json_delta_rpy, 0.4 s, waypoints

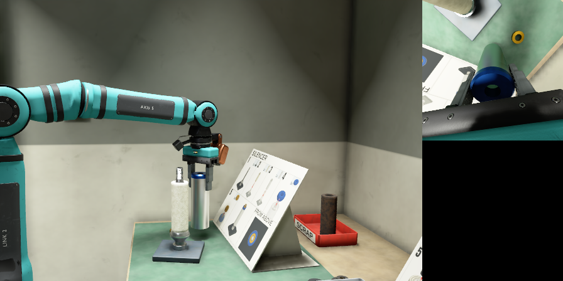R 557 227 993, 0 0 -100, -67 74 0, 58. Camera 396 -983 1268, 16 98 -11, 99 -16 1

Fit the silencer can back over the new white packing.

{"arm": {"position": {"x": -18.1, "y": -54.3, "z": 161.3}, "rotation": {"roll": 0.2, "pitch": 0.0, "yaw": 10.0}, "grip": 0.44}}
